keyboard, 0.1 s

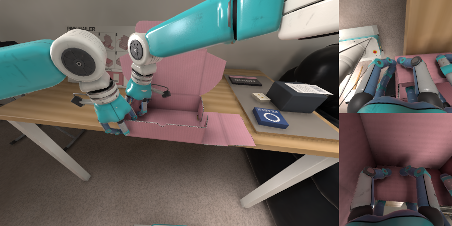R -126 260 337, -33 94 9, -73 -19 -65, 17, tips 0 -20 120, 21 0 120, 0 10 121, -10 0 120. L -137 261 233, 5 99 10, -59 -5 80, 7, tips 0 14 122, 6 0 119, 0 -7 120, -12 0 121. Base. Head 2 40. Camera 1034, 0 64 77, 100 0 0

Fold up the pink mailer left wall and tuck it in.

R> z6 middle 0 1 0 ring -1 0 0 L> x7 thumb 0 2 1 index 2 0 1 middle 0 -2 1 ring -2 1 2
